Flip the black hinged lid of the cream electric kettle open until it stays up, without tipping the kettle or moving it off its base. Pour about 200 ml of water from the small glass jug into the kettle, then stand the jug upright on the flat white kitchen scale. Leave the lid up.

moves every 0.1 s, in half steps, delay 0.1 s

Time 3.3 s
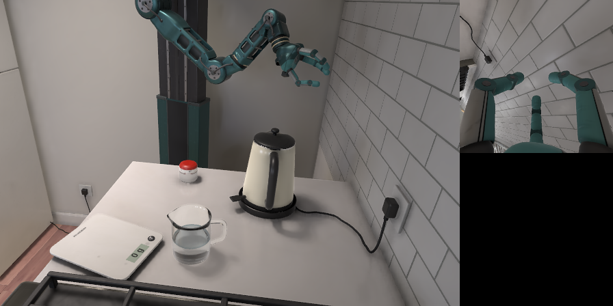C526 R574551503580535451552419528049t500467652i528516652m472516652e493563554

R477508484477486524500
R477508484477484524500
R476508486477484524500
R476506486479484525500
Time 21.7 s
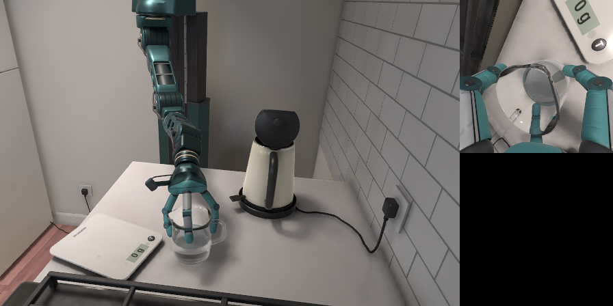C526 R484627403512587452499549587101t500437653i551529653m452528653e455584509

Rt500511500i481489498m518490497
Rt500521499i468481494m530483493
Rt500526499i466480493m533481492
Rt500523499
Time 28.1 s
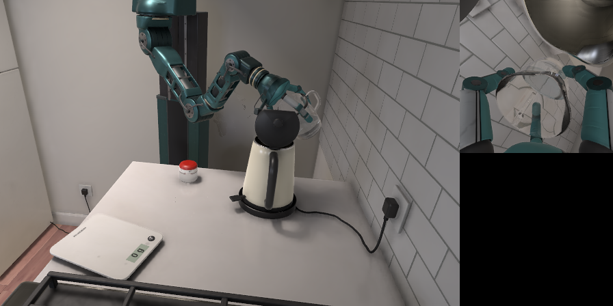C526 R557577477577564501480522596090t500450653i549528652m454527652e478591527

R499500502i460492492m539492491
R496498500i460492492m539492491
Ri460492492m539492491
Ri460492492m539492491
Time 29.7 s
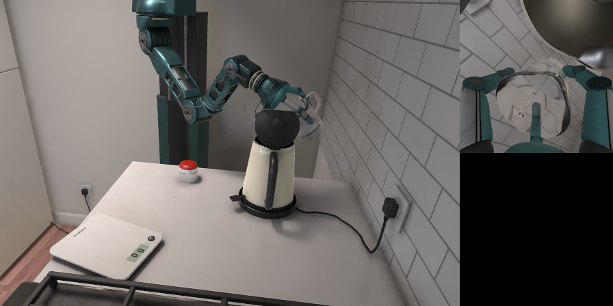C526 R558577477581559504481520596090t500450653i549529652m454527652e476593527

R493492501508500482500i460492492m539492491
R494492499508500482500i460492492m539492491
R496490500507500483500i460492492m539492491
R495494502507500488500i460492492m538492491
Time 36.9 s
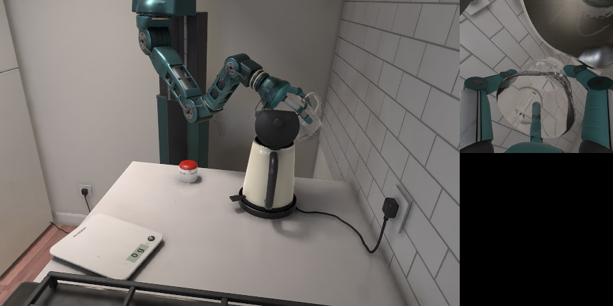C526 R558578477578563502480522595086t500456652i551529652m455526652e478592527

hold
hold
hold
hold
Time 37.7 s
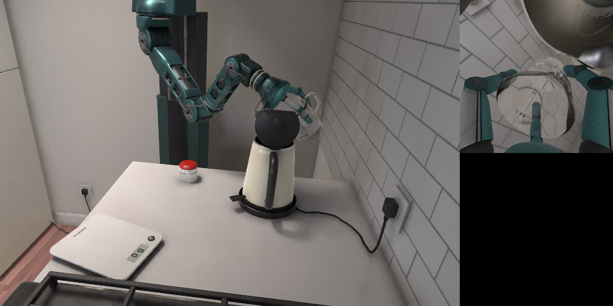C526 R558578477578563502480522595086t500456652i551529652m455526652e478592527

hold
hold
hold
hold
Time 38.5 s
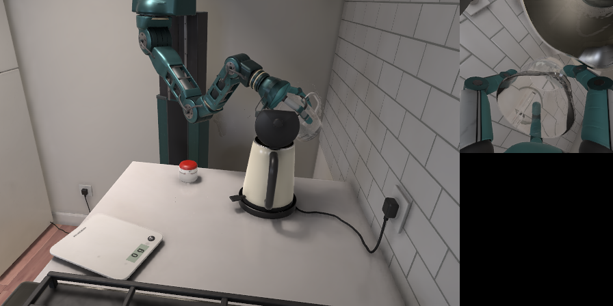C526 R558578477578563502480522595086t500456652i551529652m455526652e478592527

R496494502
R489488503499502502500
R474472506499504506500
R455456511498506508500
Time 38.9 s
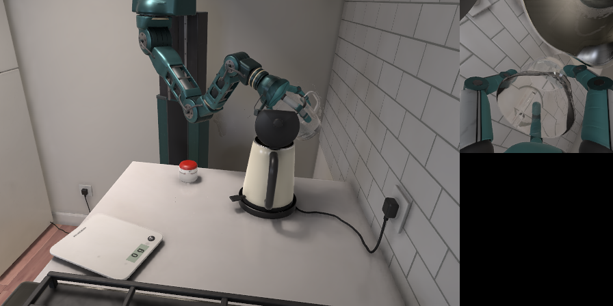C526 R556576477577564501481522596086t500456652i551529652m455526652e478592527

R436442512496508511500
R421436510496510516500
R413438504495512518500
R409448494494514519500
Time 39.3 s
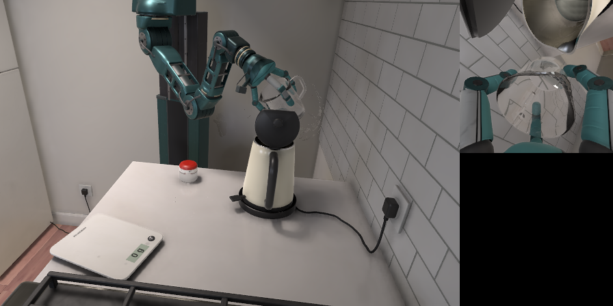C526 R539563479569572492486525596086t500456652i551529652m455526652e478585522

R406464483495514520500
R403480473496512519500
R402496463496512519500
R405510453497514517500
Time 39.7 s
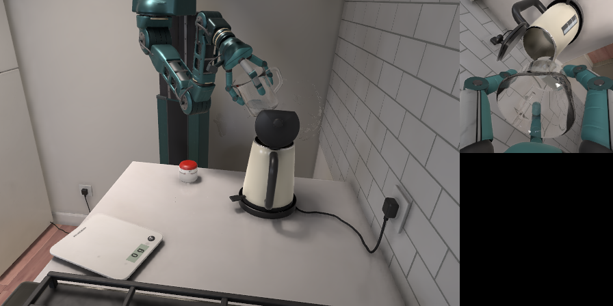C526 R521559474559579483491526596086t500456652i551529652m455526652e475581517

R411520450498514515500
R418530446498512515500
R421536444498512515500
R422540442499512513500
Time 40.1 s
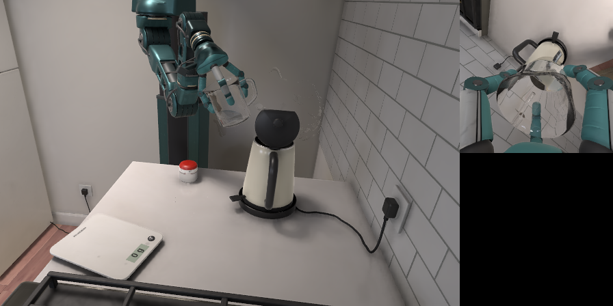C526 R499565460545586476498528596086t500456652i551529652m455526652e463583511

R424542443500512512500
R427544442499512511500
R429548443499510511500
R430548442500510512500
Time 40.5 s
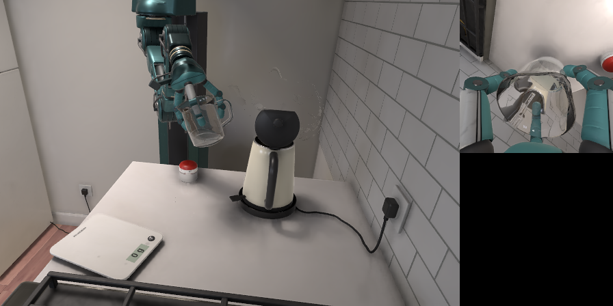C526 R483576447535589473504528596086t500456652i551529652m455526652e453587510

R431550443500512512500
R431550443499512511500
R431550443499512511500
R431550443500512512500
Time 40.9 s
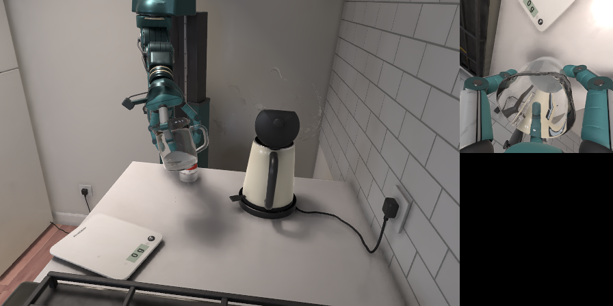C526 R469586435526592471509528596086t500456652i551529652m455526652e448589510

R431550443500510512500
R431550443500510509500
R431550443500512509500
R431550443501512510500
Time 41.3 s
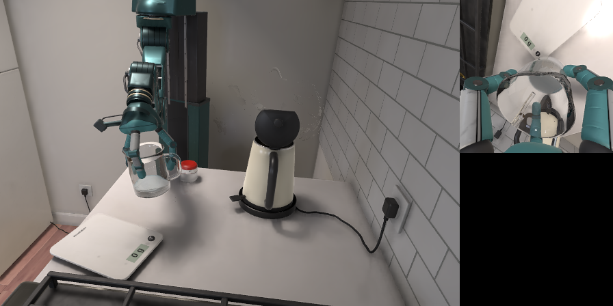C526 R454599422517594470514528595086t500456652i551529652m455526652e441590509

R434550442500512512500
R436548443499512511500
R441546450500510509500
R450544458501508507500
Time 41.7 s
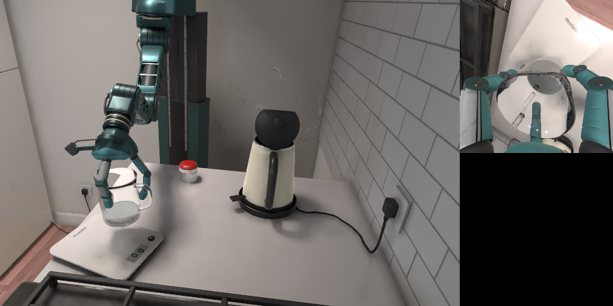C526 R439611409506595470520528594086t500456652i551529652m455526652e436585505

R467542472500506504500
R485536487
R496528495
R500522500
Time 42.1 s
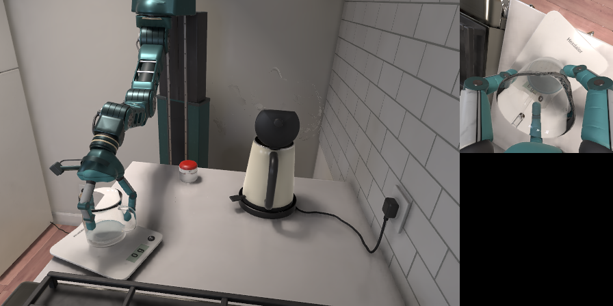C526 R432622404503595470522528593086t500456652i551529652m455526652e433581503

R502514501
R502508501
hold
R502504501500500500500
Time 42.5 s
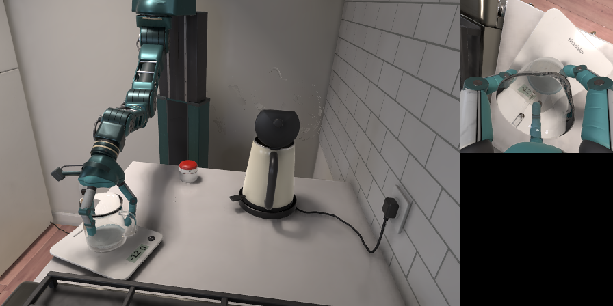C526 R433623404502595470522529593086t500456652i551529652m455526652e433582503

hold
hold
hold
hold
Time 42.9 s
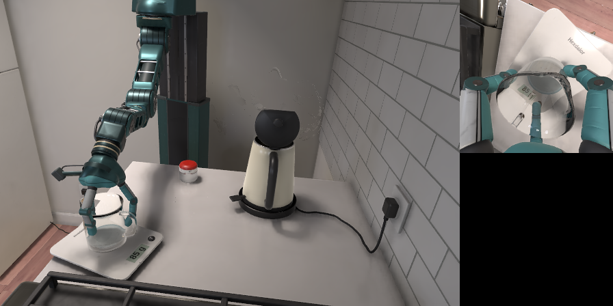C526 R433624404502595470522529593086t500456652i551529652m455526652e433581503

hold
hold
hold
hold
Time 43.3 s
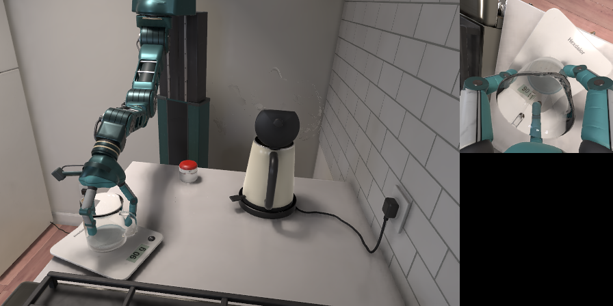C526 R433624404502595470522529593086t500456652i551529652m455526652e433581503

hold
hold
hold
hold
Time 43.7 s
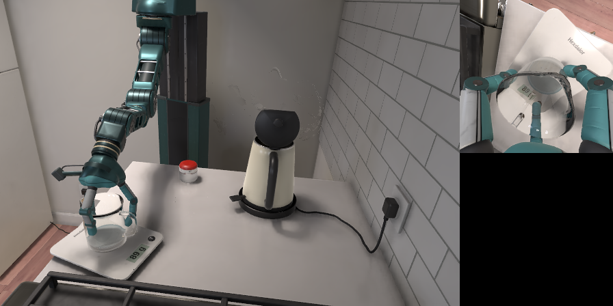C526 R433624404502595470522529593086t500456652i551529652m455526652e433581503

hold
hold
hold
hold
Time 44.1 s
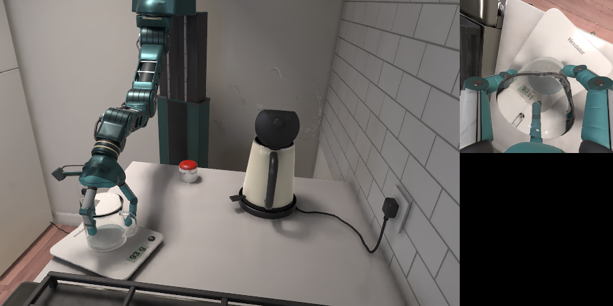C526 R433624404502595470522529593086t500456652i551529652m455526652e433581503

hold
hold
hold
hold
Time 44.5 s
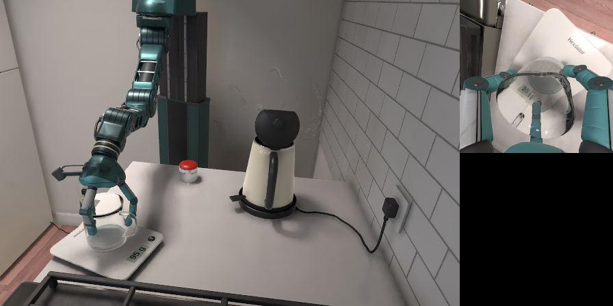C526 R433624404502595470522529593086t500456652i551529652m455526652e433581503

hold
hold
hold
hold
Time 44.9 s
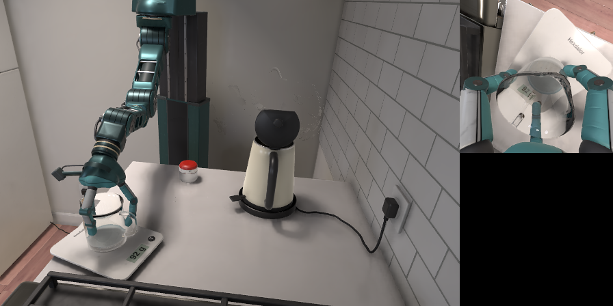C526 R433624404502595470522529593086t500456652i551529652m455526652e433581503

hold
hold
hold
hold
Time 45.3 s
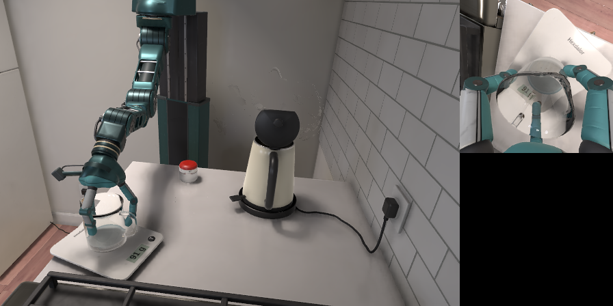C526 R433624404502595470522529593086t500456652i551529652m455526652e433581503

hold
hold
hold
hold
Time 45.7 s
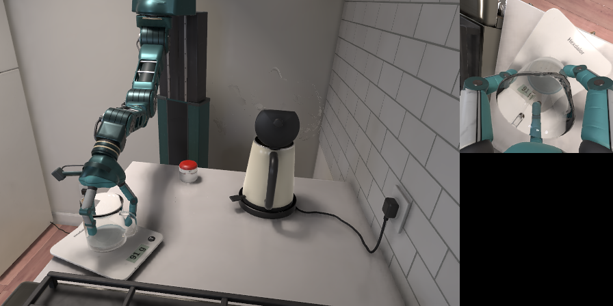C526 R433624404502595470522529593086t500456652i551529652m455526652e433581503

hold
hold
hold
hold
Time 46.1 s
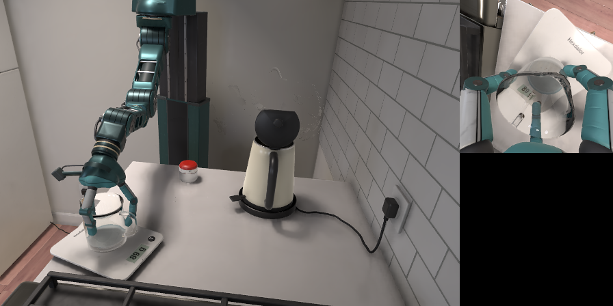C526 R433624404502595470522529593086t500456652i551529652m455526652e433581503

hold
hold
hold
R500506500t500513498i465480493m532481492
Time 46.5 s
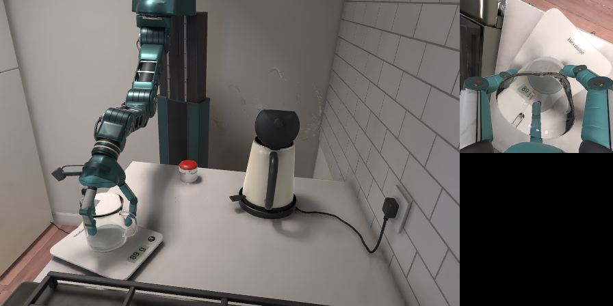C526 R433624404502595470522529593086t500456652i551529652m455526652e433581503

Rt500505499i486492500m513492499
Rt500499500i500500501m500500501
Rt500499500i501501500m499500500
Rt500498500i501501500m499501500
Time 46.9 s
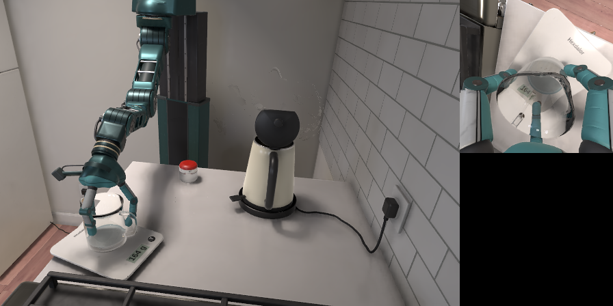C526 R433624404502595470522529593090t500454652i553530653m454527653e433581503

Rt500498500i501501500m499501500
Rt500494500i503502500m496502500
Rt500485501i509505500m491505500
Rt500481501i513507500m487507500
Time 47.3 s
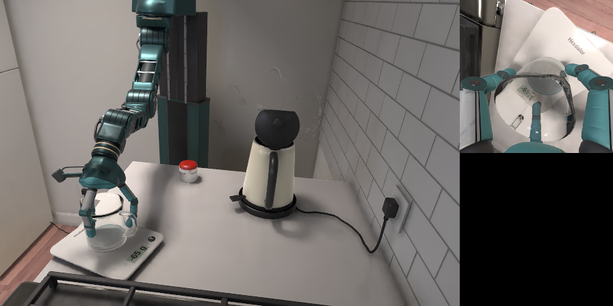C526 R433624404502595470522529593096t500450652i555532652m451528653e433582503

Rt500479500i515508500m485508500
Rt500482500i512507500m485509500
Rt500484500m486508500
hold
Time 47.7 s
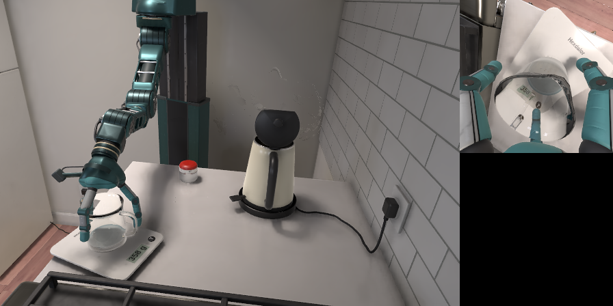C526 R433624404503595470522529593140t500425653i572541653m433538653e433582503

Rt500495500
Rt500496500
Rt500498500
R499498502
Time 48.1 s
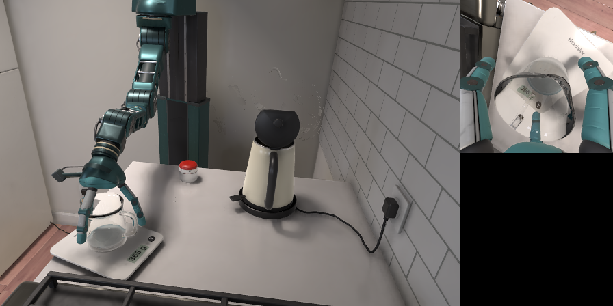C526 R433624404503595470522529593148t500416653i573542653m427542653e433582503

R498484503
R499468506
R500450512
R500438516
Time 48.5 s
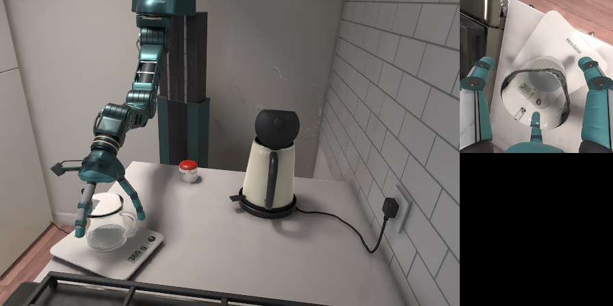C526 R433618405502595470523529593148t500416653i573542653m427542653e433583504

R499430518
R499428518
R498440515
R499456511
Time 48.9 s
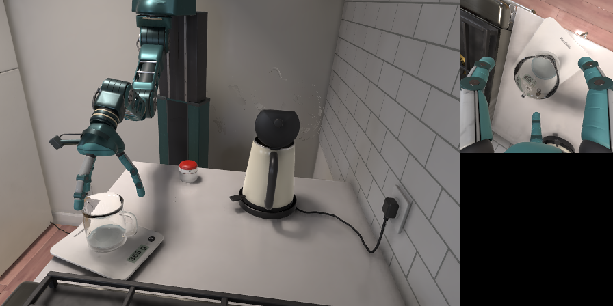C526 R432603409502595470522529593148t500416653i573542653m427542653e433581503

R500476504
R500490500
hold
hold
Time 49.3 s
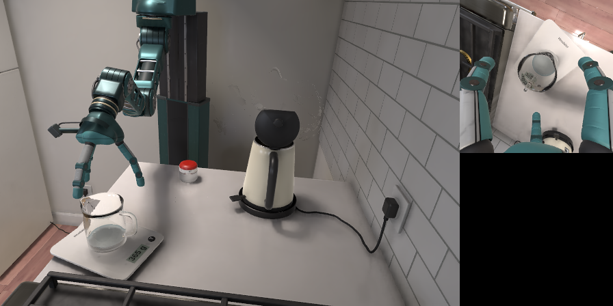C526 R432600410502595470522529593148t500416653i573542653m427542653e433580502

hold
hold
hold
hold
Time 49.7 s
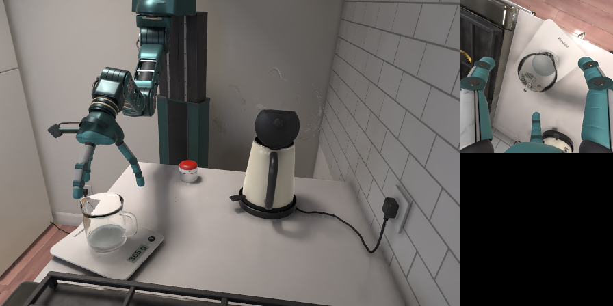C526 R432600410502595470522529593148t500416653i573542653m427542653e433580502

hold
R498502499
hold
R500500500
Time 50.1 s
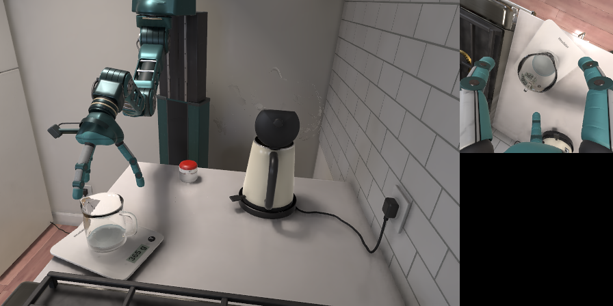C526 R432600410502595470522529593148t500416653i573542653m427542653e433580502

hold
hold
hold
hold
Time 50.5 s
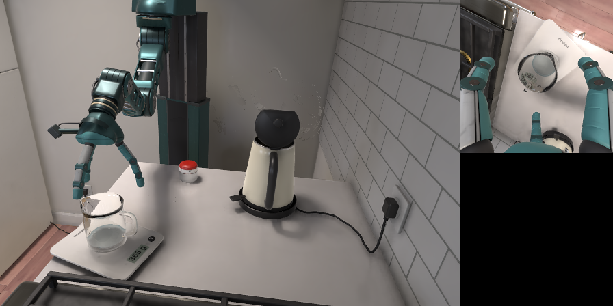C526 R432600410502595470522529593148t500416653i573542653m427542653e433580502

hold
hold
hold
hold
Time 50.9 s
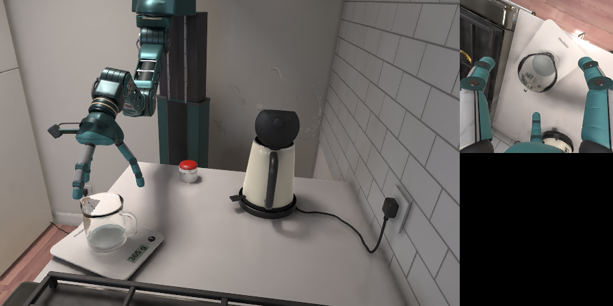C526 R432600410502595470522529593148t500416653i573542653m427542653e433580502

hold
hold
hold
hold
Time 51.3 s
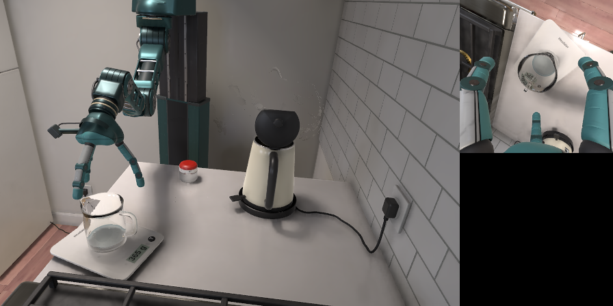C526 R432600410502595470522529593148t500416653i573542653m427542653e433580502

hold
hold
hold
hold
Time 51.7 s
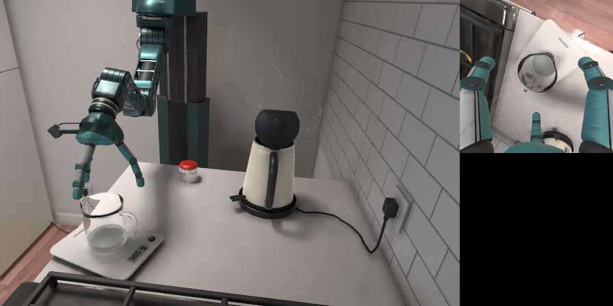C526 R432600410502595470522529593148t500416653i573542653m427542653e433580502

done
